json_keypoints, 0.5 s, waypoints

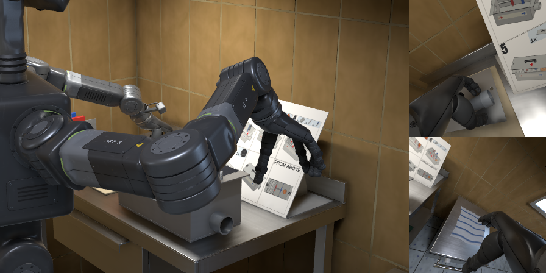R 428 -333 274, 0 0 -100, 100 0 0, 96, tips 15 -12 123, 21 106 124, 4 106 125, -13 107 122, -28 104 102. L 567 483 48, 5 -13 -99, -91 -41 1, 50, tips 15 -14 124, 23 -79 125, 6 -79 125, -10 -41 64, -22 -40 58. Base. Camera -317 -1337 723, 47 83 -29, 87 -49 1
{"right": {"points": [428.0, -332.9, 394.1, 369.7, -332.9, 274.3, 485.7, -332.9, 274.0], "thumb": [15.0, -12.0, 123.1], "index": [21.1, 105.6, 124.2], "middle": [4.0, 106.3, 125.3], "ring": [-12.5, 106.7, 121.6], "little": [-28.1, 104.4, 102.2]}, "left": {"points": [561.3, 498.2, 166.5, 535.5, 468.5, 47.9, 599.2, 496.8, 47.4], "thumb": [14.9, -14.5, 124.1], "index": [23.4, -79.0, 125.4], "middle": [6.0, -79.3, 125.3], "ring": [-10.2, -41.1, 64.2], "little": [-21.8, -39.8, 57.8]}, "base": [0.0, 0.0, 0.000]}

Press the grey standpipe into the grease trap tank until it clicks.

{"right": {"points": [427.8, -332.4, 394.3, 369.5, -332.5, 274.5, 485.5, -332.5, 274.2], "thumb": [14.9, -12.0, 123.1]}, "left": {"points": [525.5, 580.5, 131.6, 525.6, 492.4, 42.9, 589.5, 520.7, 42.4], "thumb": [14.9, -13.9, 124.1], "index": [23.4, -79.2, 125.5], "middle": [6.0, -79.3, 125.2], "ring": [-10.2, -41.0, 65.7], "little": [-21.0, -38.7, 60.0]}, "base": [0.1, -0.1, 0.000]}
